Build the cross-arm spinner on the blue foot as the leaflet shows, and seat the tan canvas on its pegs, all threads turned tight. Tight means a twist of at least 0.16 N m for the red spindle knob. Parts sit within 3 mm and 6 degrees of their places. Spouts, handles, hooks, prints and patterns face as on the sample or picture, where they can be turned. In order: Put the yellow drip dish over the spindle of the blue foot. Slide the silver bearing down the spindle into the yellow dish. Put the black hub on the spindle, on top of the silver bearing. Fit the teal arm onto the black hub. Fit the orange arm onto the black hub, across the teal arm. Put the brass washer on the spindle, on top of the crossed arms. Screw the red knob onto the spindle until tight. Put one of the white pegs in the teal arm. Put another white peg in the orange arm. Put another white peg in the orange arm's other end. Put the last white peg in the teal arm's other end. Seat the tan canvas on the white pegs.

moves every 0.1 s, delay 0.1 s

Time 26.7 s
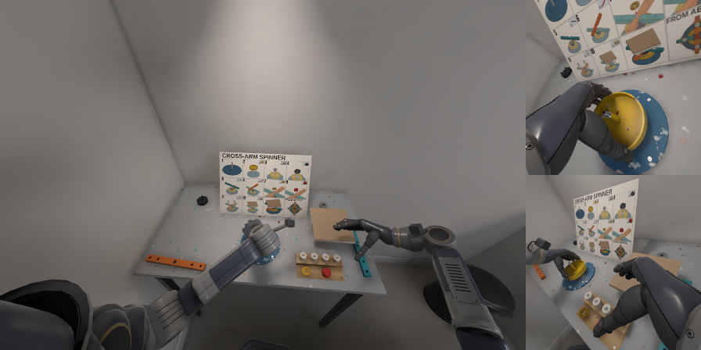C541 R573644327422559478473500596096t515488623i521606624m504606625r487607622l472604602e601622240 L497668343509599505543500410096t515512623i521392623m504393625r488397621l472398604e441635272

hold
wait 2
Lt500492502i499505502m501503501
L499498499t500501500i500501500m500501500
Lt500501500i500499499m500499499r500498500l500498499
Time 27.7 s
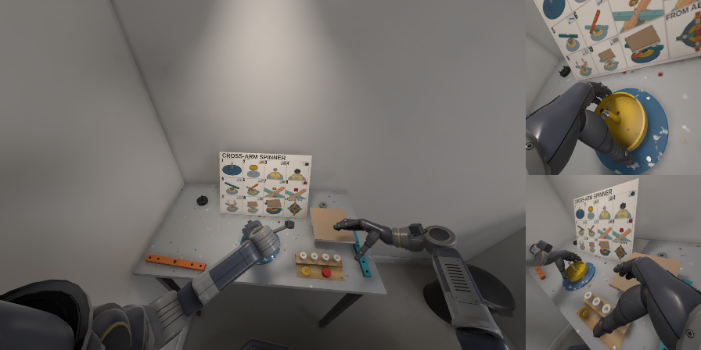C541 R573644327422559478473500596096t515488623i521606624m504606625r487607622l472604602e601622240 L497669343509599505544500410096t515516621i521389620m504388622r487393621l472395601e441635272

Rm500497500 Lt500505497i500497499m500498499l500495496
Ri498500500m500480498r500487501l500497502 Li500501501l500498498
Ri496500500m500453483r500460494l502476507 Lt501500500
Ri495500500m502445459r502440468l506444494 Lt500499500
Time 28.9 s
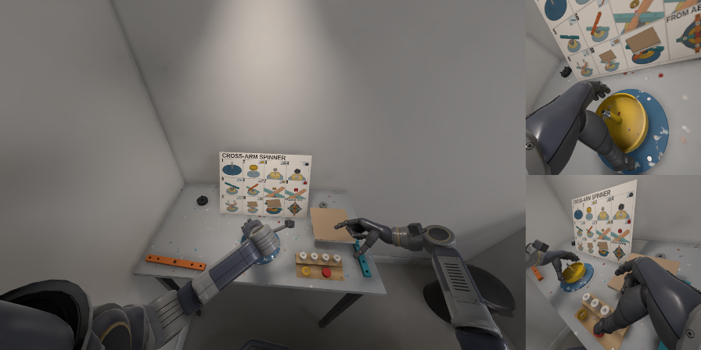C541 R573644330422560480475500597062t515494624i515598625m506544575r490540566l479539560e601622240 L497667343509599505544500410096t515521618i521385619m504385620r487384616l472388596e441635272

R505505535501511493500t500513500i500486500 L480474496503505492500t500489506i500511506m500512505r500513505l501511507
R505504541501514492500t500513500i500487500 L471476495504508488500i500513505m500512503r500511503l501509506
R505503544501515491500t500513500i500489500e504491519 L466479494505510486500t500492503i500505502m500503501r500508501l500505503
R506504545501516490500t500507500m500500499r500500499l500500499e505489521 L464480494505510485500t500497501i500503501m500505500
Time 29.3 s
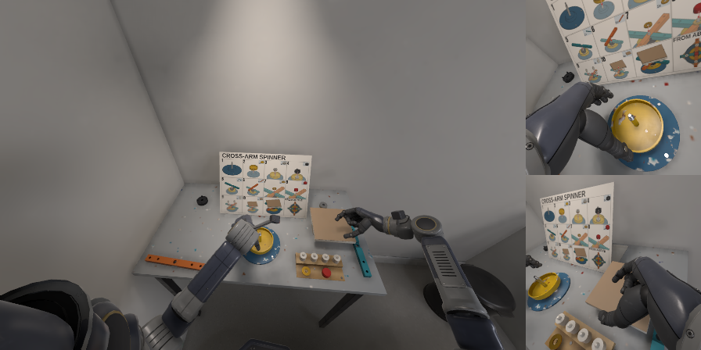C541 R576647349428569496495501600033t515513624i515579625m506544575r490540566l479539560e602619248 L487655341526596508533499406096t515510624i521398625m504398625r487399621l472400605e443639252

R507504545500516490500t500498500i500499500m500499500r499500500e503489524 L463480495505509485500t500498501i500503500l500498499
R507505546500516491500t500502500i500499500e501488527 L462481496505509485500t500497501i500502501m501500500l501500500
R506507547500516491500t500508499i500490499m500500499r500500499 L462482497504510485500t500499500m500501500l500498499
R505509546499515490500t500501500i500499500m500501500r501500500 L463482496503510484500t500498501i500501500l500502501
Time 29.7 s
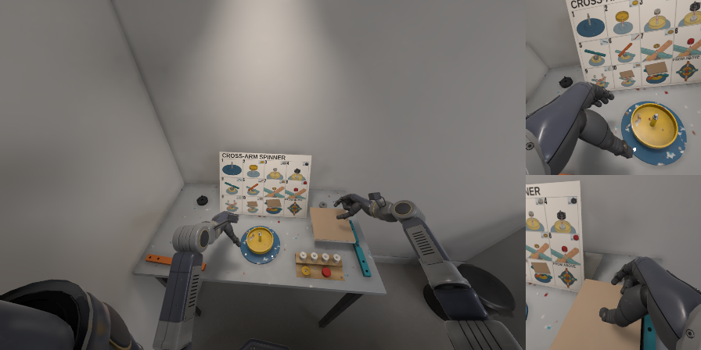C541 R579650367437577510516501599029t515516624i515576625m506543574r490540566l479539559e603615257 L473647340546588509521499402091t515507625i521400626m504400625r487401621l472400605e454639240

R504512544498515490500t500501500 L463482495503510484500t500492502i500505501m500504500
R504515538498514492500m500500501r500500501 L464482495502511484500t500485502i500508501m500505500
R504517531499511494500 L465481495501511484500t500484502i500507501m500505500
R503516521499508495500 L468482496501510485500t500509498i500495499m500498500l500498499
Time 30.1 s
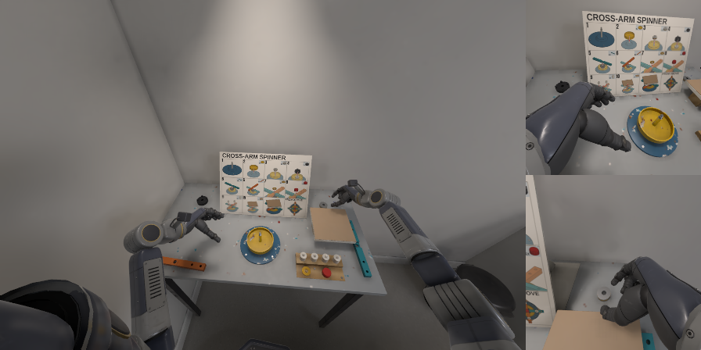C541 R582657387451585519537500593026t515518624i515575625m506544575r490540566l479539559e598608274 L457637338569572502504500400071t515493627i521408627m504406625r487401621l472401605e446639247

R501513512499505497500 L472485497500508486500t500513497i500494498l500499500
R501508505 L479488497500506489500t500511497
L486491497500504493500l500501501
L493495498500502496500
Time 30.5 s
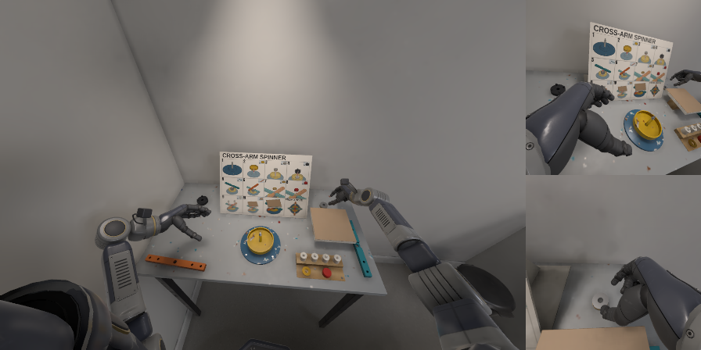C541 R583661391454586520541500591026t515519624i515575625m506544575r490540566l479539559e595607278 L447632336580560495494500400087t515505624i521402625m504402625r487401621l472401605e436638252

hold
L500500499
Le495499499
hold
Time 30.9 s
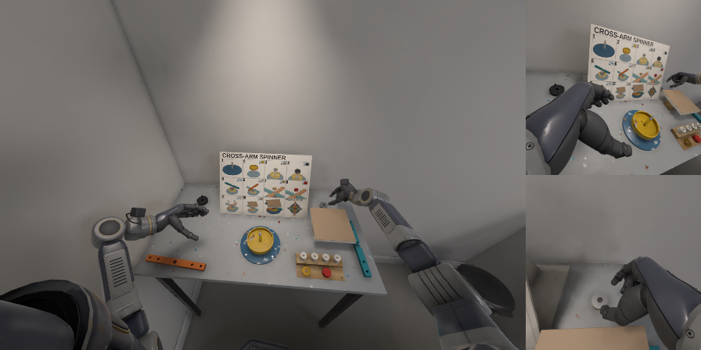C541 R583661391454586520541500591026t515519624i515575625m506544575r490540566l479539559e595607278 L447631336581559495493500400088t515505624i521402625m504402625r487401621l472401605e434638252

hold
hold
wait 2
R500498499 L501499498
hold
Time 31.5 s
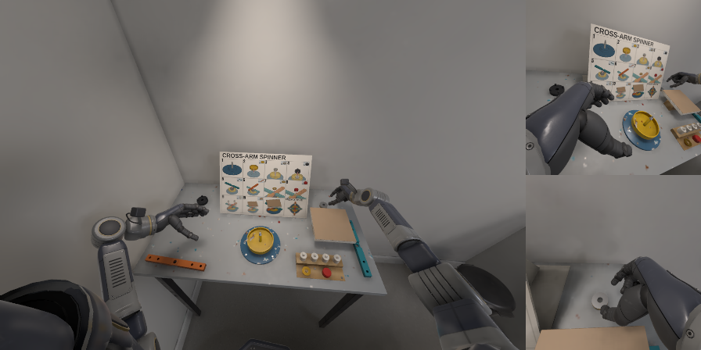C541 R583661391454586520541500591026t515519624i515575625m506544575r490540566l479539559e595607278 L447631336581559495493500400088t515505624i521402625m504402625r487401621l472401605e434638252

L501500499
hold
hold
R497508500
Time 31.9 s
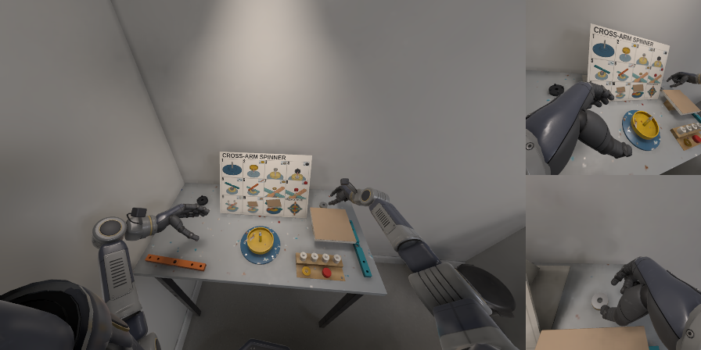C541 R583661391454586520541500591026t515519624i515575625m506544575r490540566l479539559e595607278 L447631336581559495493500400088t515505624i521402625m504402625r487401621l472401605e435638252

R494517502
R491524503
R490526504
R492522502
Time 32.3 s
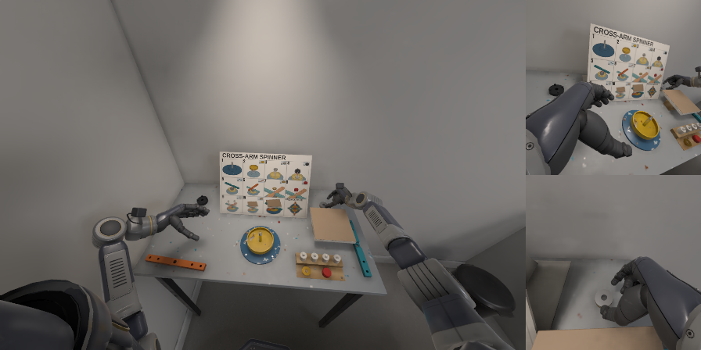C541 R580671393454586520541500591026t515519624i515575625m506544575r490540566l479539559e588608282 L447631336581559495493500400088t515505624i521402625m504402625r487401621l472401605e435638252

R495515500t500505500i500496500
R498507499
R499502499t500505500i500495500
Rt500504500i500495500
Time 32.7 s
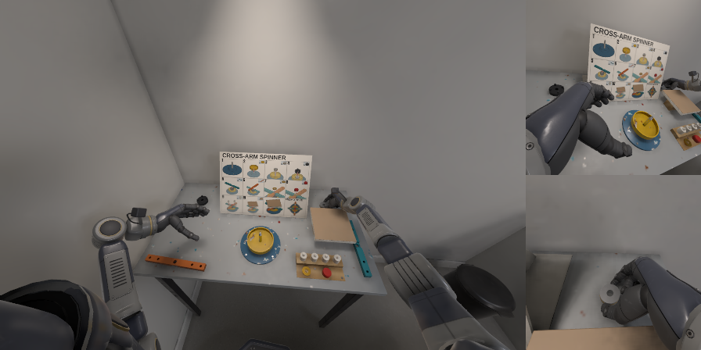C541 R578675393454586520541500591021t516522624i516572625m506543575r490540566l479539559e585608284 L447631336581559495493500400088t515505624i521402625m504402625r487401621l472401605e435638252

Rt499504500i499500500
Rt499505499i500495499m500500499r500500499
Rt500512497i501488497m500500497r500500497l500500498
R500498499t500517495i502483495 L500499499
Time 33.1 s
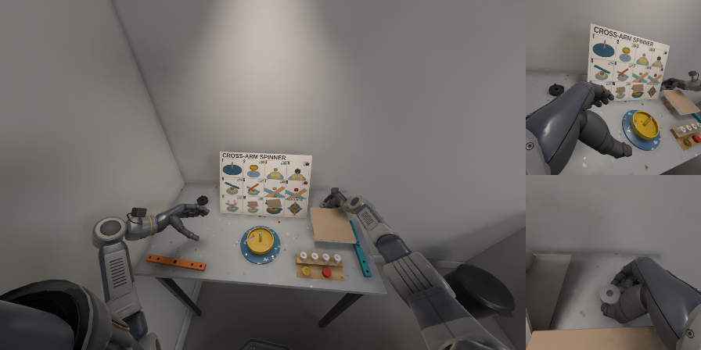C541 R579675393454586520541500591018t516524624i515570625m506544573r490540565l479539559e585608285 L447631336581559495493500400088t515505624i521402625m504402625r487401621l472401605e435638252

R500491499i502484496m500500497r500500497l501500497
R500480499t501514497i502486497m500500497r500500497e514495495
R500465498t501508499i501491499m500500497r500500497l501501498
R499454496i501492499m500500497r500500497l500500498
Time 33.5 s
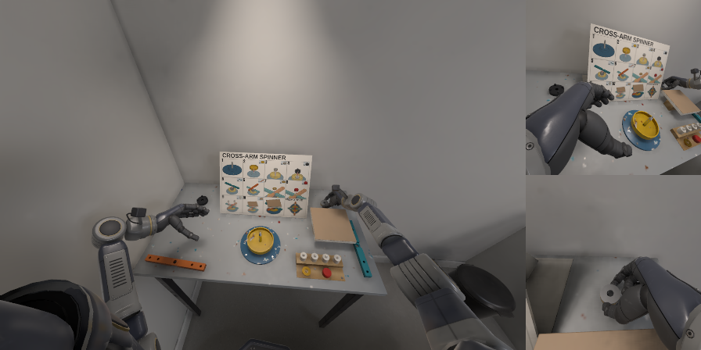C541 R578670393454586520541500591018t515524624i515570625m506544570r490540562l479539556e588608283 L447631336581559495493500400088t515505624i521402625m504402625r487401621l472401605e435638251

R491453489500498500500t502510498i501490498m500500497r500500497l500500498
R481458482500495500500t502512497i501488497m500500497l500500498
R471470473500493500500t502514497i501486496m500500497r500501498l500501498e516502482
R464481467500491501500t502515496i502484496m500500497l500501498e512507480
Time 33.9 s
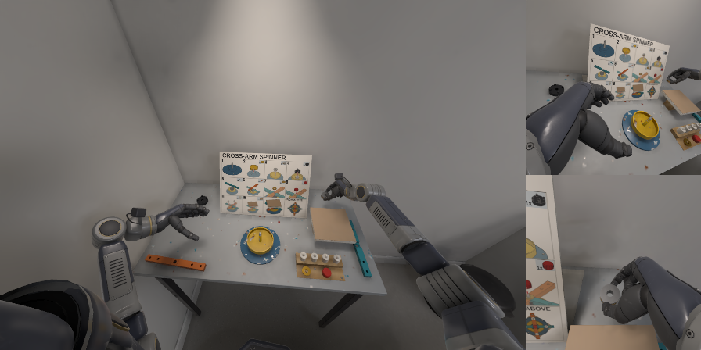C541 R571650386454587518535500594018t515524624i515570625m507544565r490540558l479540553e600606274 L447631336581559495493500400088t515505624i521402625m504402625r487401621l472401605e435638252

R460489464500490501500t502517496i503483496m500501498r500501498e507511480
R460493463500490501500m500501498r499501499l500501499e503513482
R459496463500489501500m500501499r499501499e501513483
R459498463500489501500i502483495r499501499e499512485
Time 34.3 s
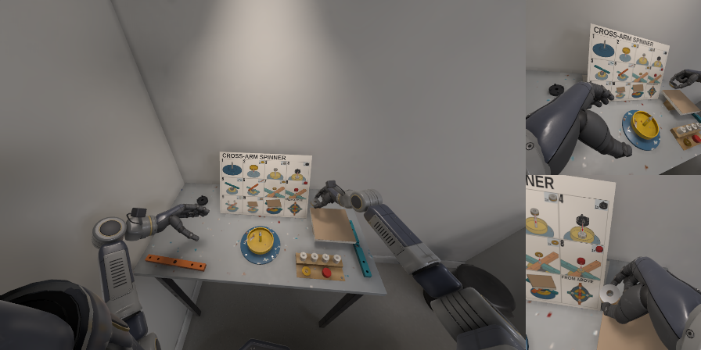C541 R554647370451586511521500598018t515524624i516570626m507545563r490541557l478541551e602612265 L447631336581559495493500400088t515505624i521402625m504402625r487401621l472401605e435638252

R459499464499490500500e497511488
R460499466499490500500e496509491
R460500469500489500500r500502499e495508494
R459502471500489500500e494507497
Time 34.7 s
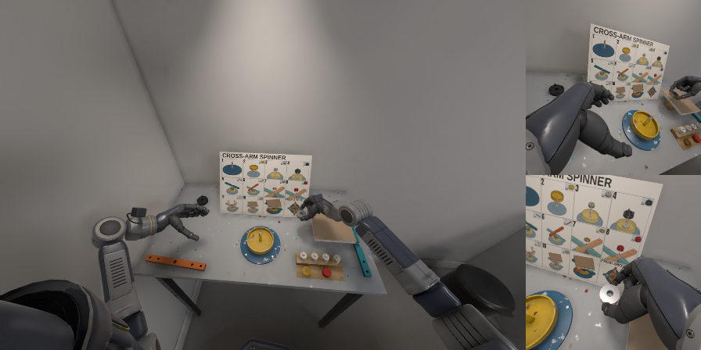C541 R536647355450587503506500600018t515524624i516569625m506545563r490542556l478541551e600616260 L447631336581559495493500400088t515505624i521402625m504402625r487401621l472401605e435638252

R457502474500489501500e492505502
R457502478500489501500e491504506
R458504482500489500500e490502511
R458505486500489500500e489500516
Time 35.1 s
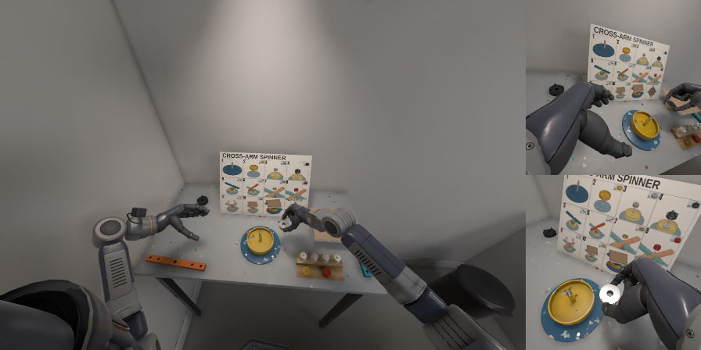C541 R517649345450586495489500599018t515524624i516569625m506545563r490543556l478541551e596618263 L447631336581559495493500400088t515505624i521402625m504402625r487401621l472401605e435638252

R460505491500489501500e487498519
R464505495500490500500e487496520
R472504498500493500500e488495518
R482503500500495501500
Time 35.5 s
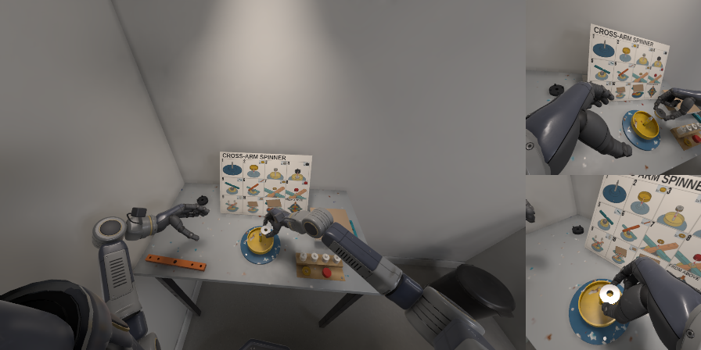C541 R501651342451586487475500597018t515524624i516569625m506545563r490543556l478541551e591617271 L447631336581559495493500400088t515505624i521402625m504402625r487401621l472401605e435638252

R492501500
hold
hold
hold
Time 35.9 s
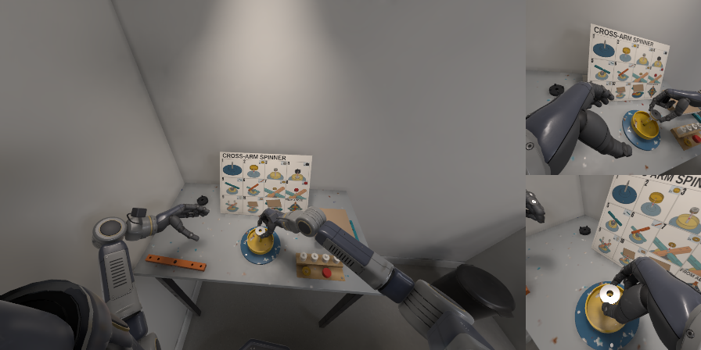C541 R499652343451586486473500596018t515524624i516569625m506545563r490543556l478541551e590617272 L447632336581559495493500400088t515505624i521402625m504402625r487401621l472401605e435638252

hold
R500502501t503517496
R500506502499500499500
R500509501
R500512500
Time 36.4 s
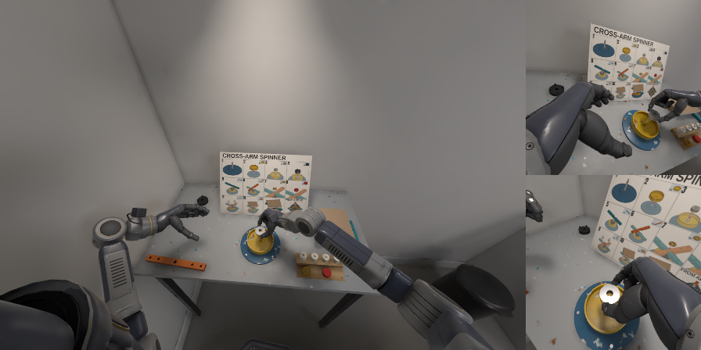C541 R499654343452586485473501596018t516524624i516569625m506545563r490543556l478541551e589617272 L447632336581559495493500400088t515505624i521402625m504402625r487401621l472401605e435638252

R500514498
R501516498
R501520499
R500522499
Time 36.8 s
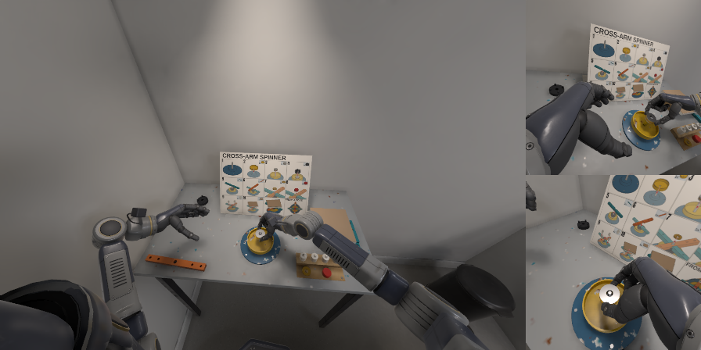C541 R499661343452586485473501596018t516524624i515569625m506545563r490543556l478541551e587619271 L447632336581559495493500400088t515505624i521402625m504402625r487401621l472401605e435638252

R500520499e497503498
R501516499e499502500
R501508499e499501500
hold
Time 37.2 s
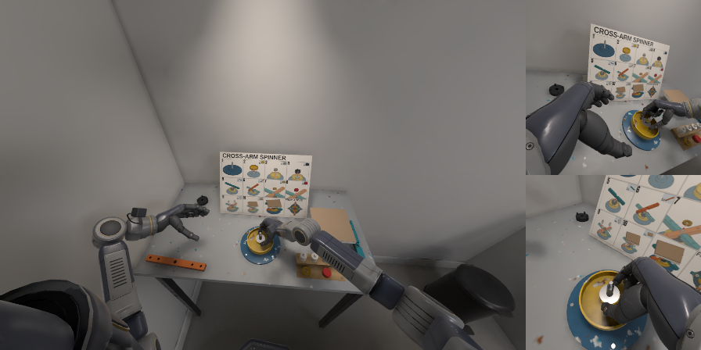C541 R499669343452586485473501596018t516524624i516569625m506545563r490543556l478541551e586620270 L447631336581559495493500400088t515505624i521402625m504402625r487401621l472401605e435637252

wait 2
Rt501509498i501492498
R500499499t500501500i500499500
Rt500498500i500501500
Rt500497500i500502500
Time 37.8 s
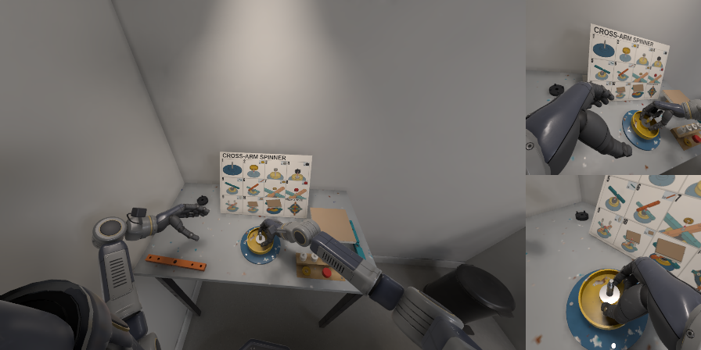C541 R499669343452586485473501596020t516523625i515570625m506545563r490543556l478541551e586621270 L447631336581559495493500400088t515505624i521402625m504402625r487401621l472401605e435638252

Rt500497500i500504500
Rt500496500i500504500m500499503r500499502l500499502
Rm500499507r500496503l500499504
Rm500498507r500499505l500499503 Lm500501500
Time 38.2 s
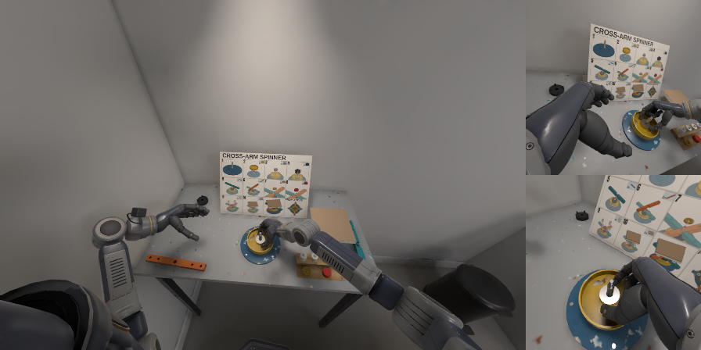C541 R499669343452586485473501596026t516519625i515574625m507544565r490542557l478541552e586621270 L447631336581559495493500400088t515505624i521402625m504402625r487401621l472401605e435638252

Rm500500506r500499503l501499505 Lt500501500i499498500m500514498r500508500l500502501
Rt499500500m500500505r500501505l501499504 Lt500504500i497495500m500540483r500535493l502521505
Rl501499504 Lt500506499i495494499m501547464r502553471l506548495
Ri500501500 Lt500505499i496496499m502535454r503546454l507556469
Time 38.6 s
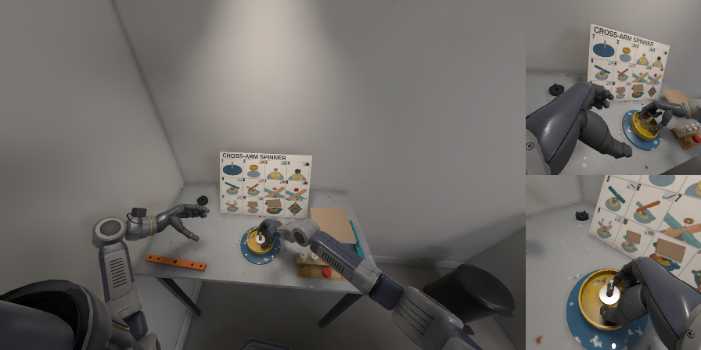C541 R499669343452586485473501596027t515517625i515575625m506543573r490541563l478539558e586621270 L447631336581559495493500400078t515508624i519397625m504433615r487426618l473416610e435638252

Rr500500502 Lt500503499r503522455l504534452
Ll502510465
Ll500500486
Rr500499501 Lr500500497l501500498
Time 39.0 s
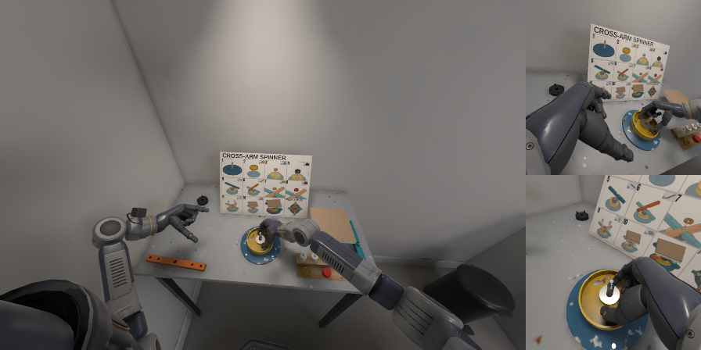C541 R499669343452586485473501596027t515518625i515576625m506543574r490541565l479539559e586621270 L447631336581559495493500400071t515512623i516395624m506457575r490460568l479462564e435638252

Ll501500498
hold
Ll500500498
R501496499 L499501501t500489501i499505501l500499498
R502488499 L496504508500498502500t500483501i499511501l500499498
R507480499500500501500t500506500i500495500 L491508518500495503500t500484501i500513501
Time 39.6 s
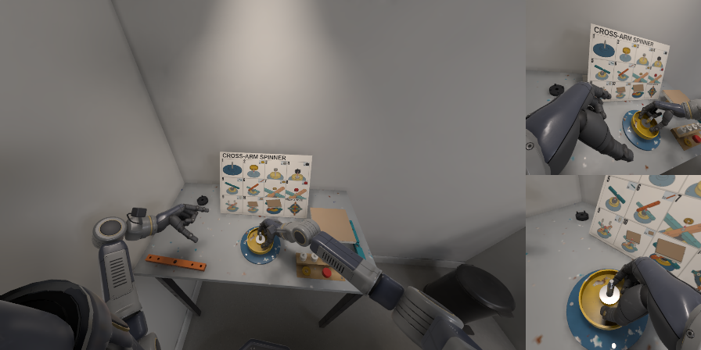C541 R499668343452586485473501596027t515518625i515576625m506543574r490540566l479539559e587620270 L447632337581559495494500400063t515506624i515399625m506457575r490460566l479461561e434637252

R518476496500500504500 L485514529500493505500t500493500i500512500
R530476491499500507500t500505500i500495500 L481518537500491506500t500497500i500502500
R540480487497500509500t500501500i500498500e525499472 L480519540500489507500t500492500i500505500m501500499l500500499
R546483485497499511500t500506499i500494499m500500499r500500499l500500499 L480519541500489507500t500496500i500505500l500501500
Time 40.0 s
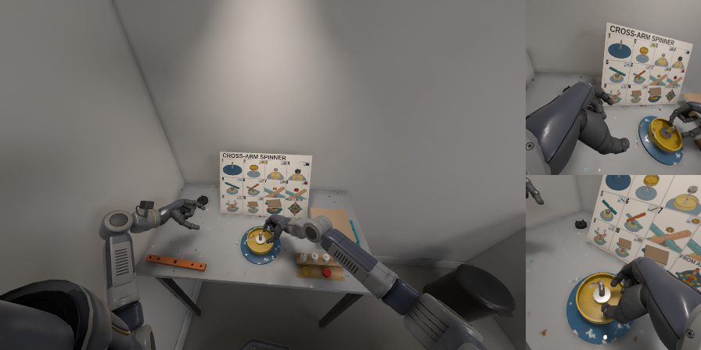C541 R509658341445582485473500596019t515523625i515571625m507543574r490540566l479539559e595620261 L439639352576565504505500400045t515494624i515410625m506457575r490460566l479461560e428635258

R549484485497499512500t500501500i500499500m500500501r500500501l500500501 L480520541500489507500t500494500i500507500m500500499r500499499l500500499
R549484485497500511500t500507499i500493499m500500499r500500499l500500499 L479520542499488507500t500501500i500502500r500499500l501500500
R548484485497500511500t500499500i500501500m500500501r500500501l500500501 L478520542499488507500
R546484485497499511500e508500477 L478520542499488507500l500500501
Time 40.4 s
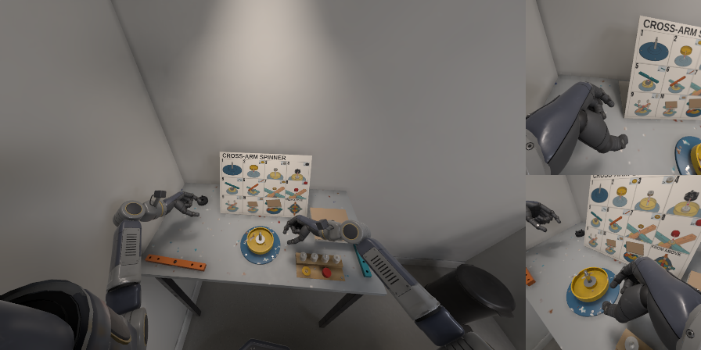C541 R529650335433571482474500596012t515528624i516566625m507543573r490540566l478539559e600622245 L430648371568572514521499402038t515489624i515416625m506457574r490460566l479461559e421631267

R541486487497499510500e508497483 L479520542499489507500
R534489490497499508500 L480519541499489507500
R524493492498499506500 L482517537498490506500
R515495494499500504500 L485515530498491505500
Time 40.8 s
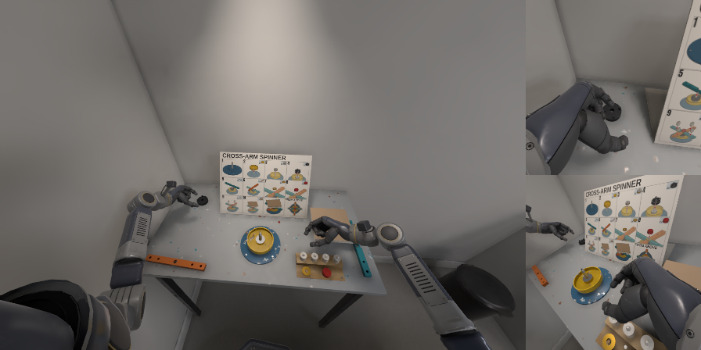C541 R545645330424561478473500596016t515525624i516569625m507543574r490540566l478539560e602622239 L420658390557579522536500407039t515491624i515416625m506457574r490459566l479461560e417624280

R507497497 L489510521499493504500
L493506513500496503500
hold
hold
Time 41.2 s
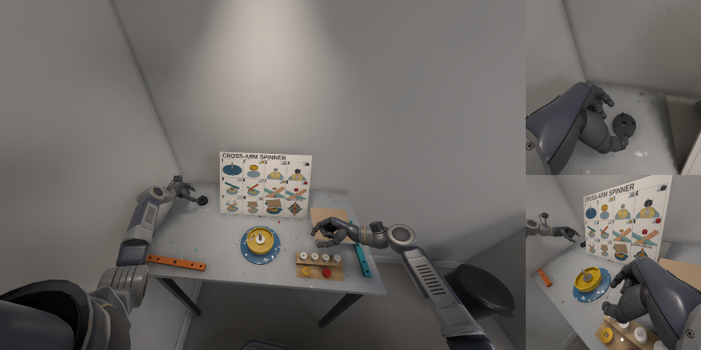C541 R548644329422559478473500596016t515525624i516569625m507543574r490540566l478539560e602622238 L416662398552582525543500410039t515491624i515416625m506457574r490459566l479461560e417620285

L500499499
hold
hold
L504507501
L507516503
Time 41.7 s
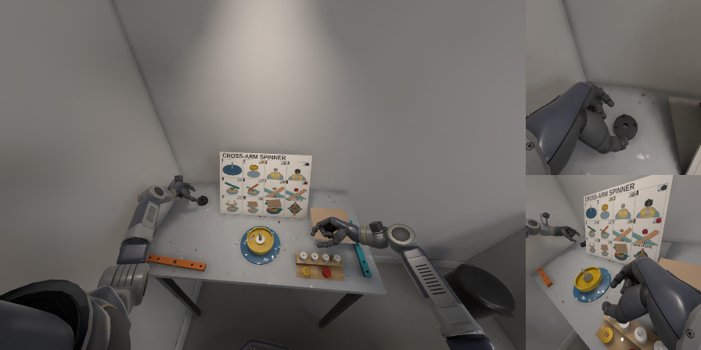C541 R548644329422559478473500596016t515525624i516569625m507543574r490540566l478539560e603622238 L416662399551582525543500410039t515491624i515416625m506457574r490459566l479461560e418620286

L509523505
L510525505
L509521503
L505515501t500496500i500504500
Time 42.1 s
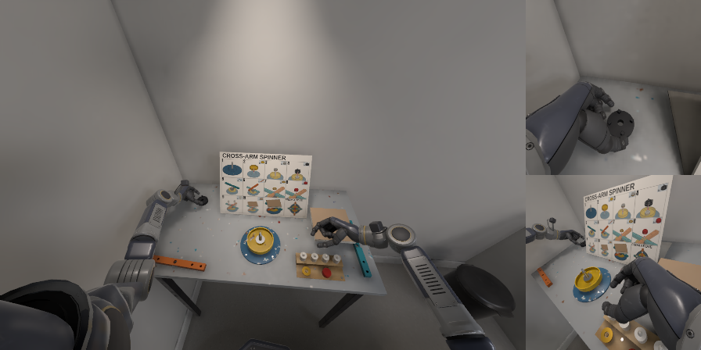C541 R548644329422559478473500596016t515525624i516569625m507543574r490540566l478539560e603622238 L420673401552582525543500410039t515491624i515416625m506457574r490459566l479461560e421620289

L502507500t500495500i500505500
L501502499t500495500i500505500
Lt500496500i500505500
Lt499496500i500505500
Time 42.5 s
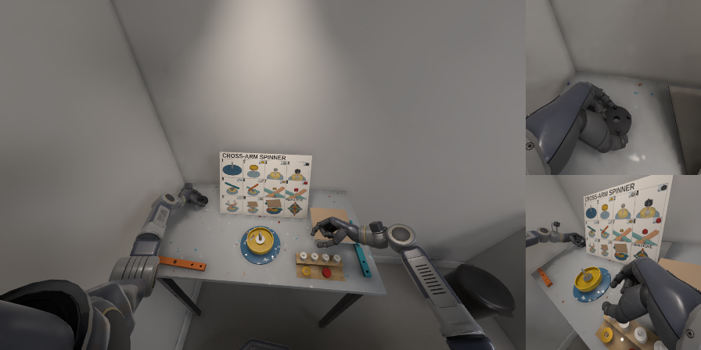C541 R548644329422559478473500596016t515525624i516569625m507543574r490540566l478539560e602622238 L420676402552582525543500410034t516487624i515421625m506457574r490459566l479461560e422620290

Lt499500500i500501500
Lt500492499i501508499m500500499r500500499l500500499
L500499499t500484498i501515498m500500497r500500497l501500497e497498500
L501492497t501479497i502519496
L503484494500501500500m500500497r500500497l501499497
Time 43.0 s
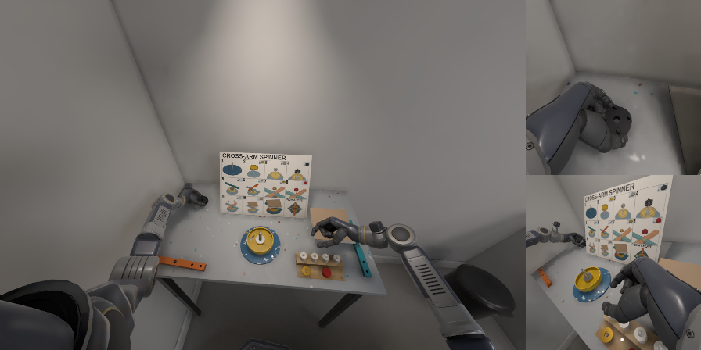C541 R548644329422559478473500596016t515525624i516569625m507543574r490540566l478539560e602622238 L420675401551582525544500410031t516486624i515423625m506457572r490459564l479461558e421620289

L511478482500505500500t501478497i502521496m500500497r500500497l501500497
L519476469500508500500m500500497r500500497l500500498
L523475462500510500500m500500497r500500497l500500498
L525475460500511500500
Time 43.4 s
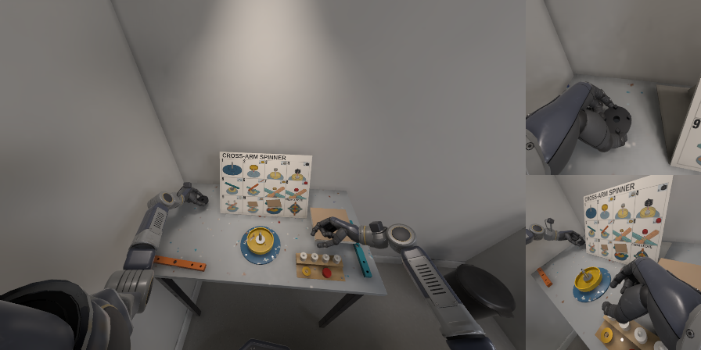C541 R548644329422559478473500596016t515525624i516569625m507543574r490540566l478539560e603622238 L426666392553582521536500407030t515485625i515423625m506457568r490460561l479461555e421627277

L528476460500513499500t502479496m501500497r500499497l500499498
L531478461500514499500
L534481464500515500500m500500497l500499498e506508481
L538484466500516500500m500499498r499499498e505506486
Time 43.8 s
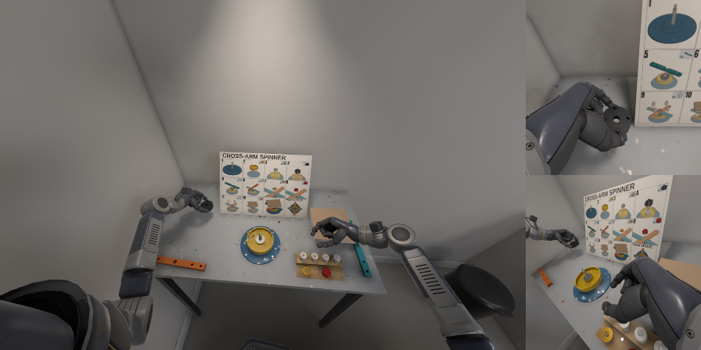C541 R548644329422559478473500596016t515525624i516569625m507543574r490540566l478539560e603622238 L437657377556582512521500402030t515485625i515423625m507457565r490459558l479460553e424631269

L541487468500518499500
L544490470500519499500
L546493473500519500500
L547495476500520500500
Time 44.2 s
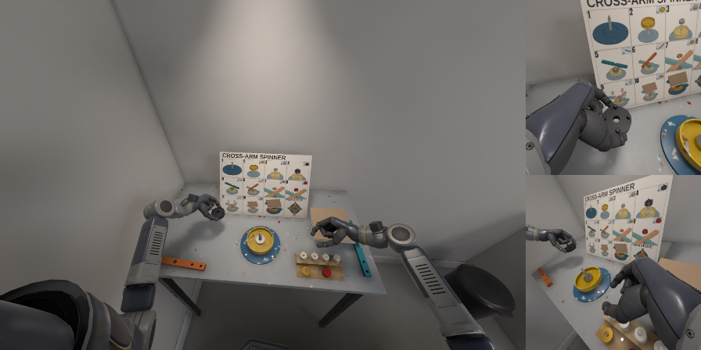C541 R548644329422559478473500596016t515525624i516569625m507543574r490540566l478539560e603622239 L457651361557582496492501400030t515485625i515423625m507456563r490458556l478459551e428634263

L547497479499520500500
L547499480499519499500
L546500481500518499500e498497510
L544500482500517499500
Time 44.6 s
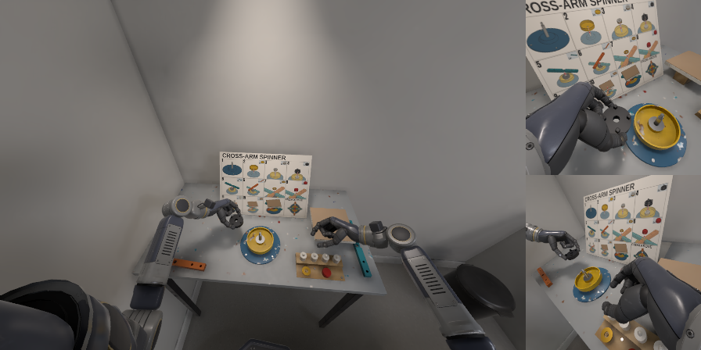C541 R548644329422559478473500596016t515525624i516569625m507543574r490540566l478539560e602622238 L478651351553582479463500407030t515485625i515423625m507456563r490458556l478459551e429634266

L539500484500516500500
L534501485500514500500
L525502489500510500500
L516502493500506500500
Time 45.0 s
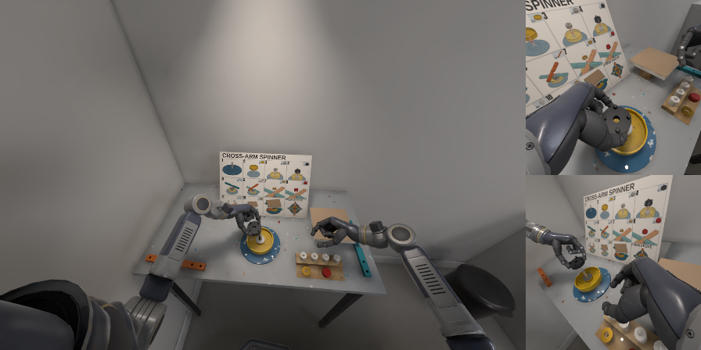C541 R548644329422559478473500596016t515525624i516569625m507543574r490540566l478539560e602622238 L495651344547582467443500418030t515485625i515423625m507456563r490458556l478459551e429633271

L507501496501503499500
hold
L499499499
hold
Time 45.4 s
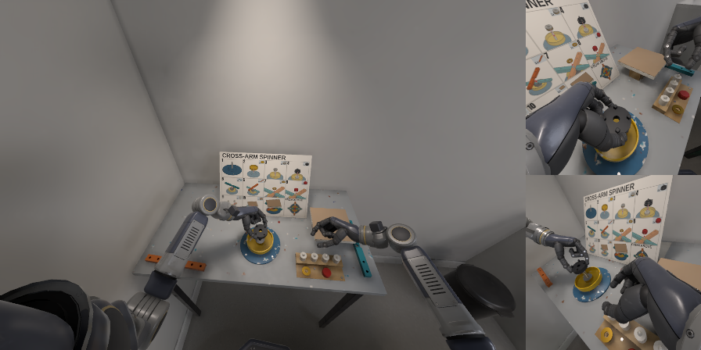C541 R548644329422559478473500596016t515525624i516569625m507543574r490540566l478539560e602622238 L498652343546582466440501420030t515485625i515423625m507456563r490458556l478459551e429633271

hold
hold
hold
L498499500
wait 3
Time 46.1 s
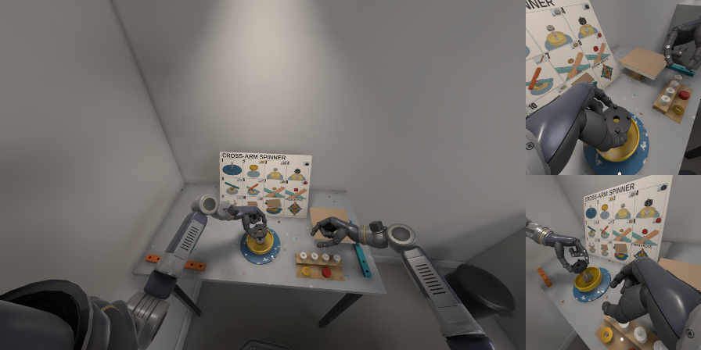C541 R548644329422559478473500596016t515525624i516569625m507543574r490540566l478539560e602622238 L497652343546582466440501420030t515485625i515423625m507456563r490458556l478459551e429633271

L500501499499499500500
L499503499498498500500
L499507499
L499509500
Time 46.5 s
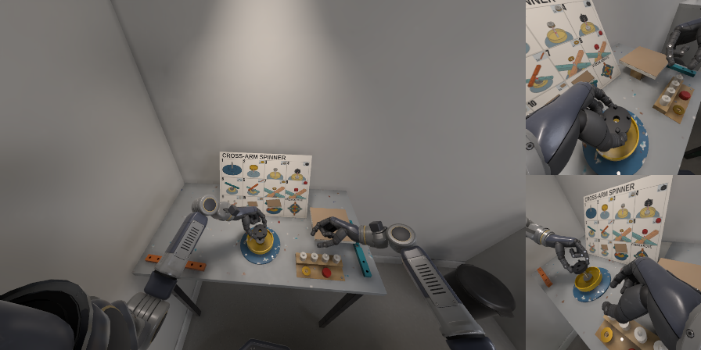C541 R548644329422559478473500596016t515525624i516569625m507543574r490540566l478539560e602622238 L497654343547581465441499419030t515485625i515423625m507456563r490458556l478459551e430633271

L500511499
L500512499500500500500
L499515499
L499518499
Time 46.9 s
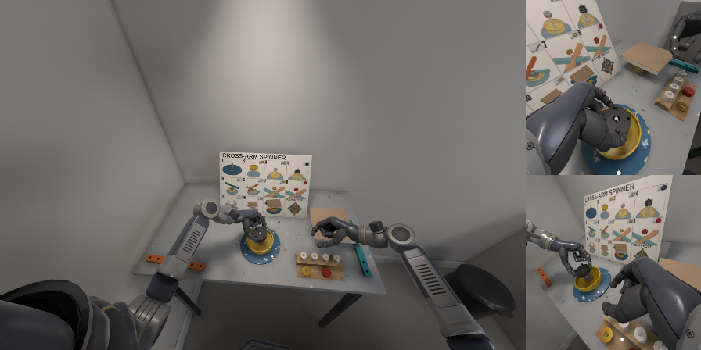C541 R548644329422559478473500596016t515525624i516569625m507543574r490540566l478539560e602622238 L497659343547581465441499419030t515485625i515423625m507456563r490458556l478459551e431634269

L500517499
L500513499t503479496m500499499r500499500l500499499
L499507499
L499502499
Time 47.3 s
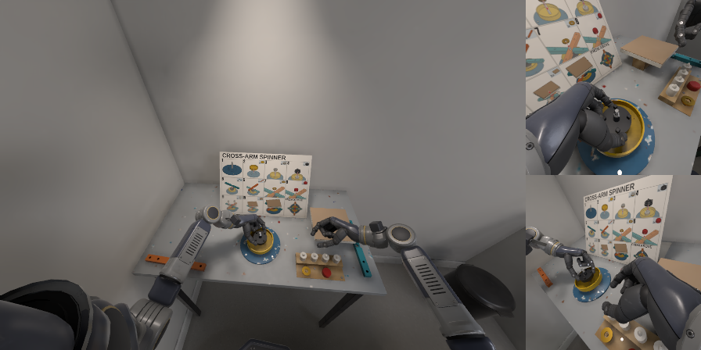C541 R548644329422559478473500596016t515525624i516569625m507543574r490540566l478539560e602622238 L497665343547581465441499419031t516484625i515423625m507455562r490458556l478458551e432634268

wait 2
L500499499t501490499i501511499
Lt499500500i500501500
Lt500502500i500499500
Lt500503500i500498500
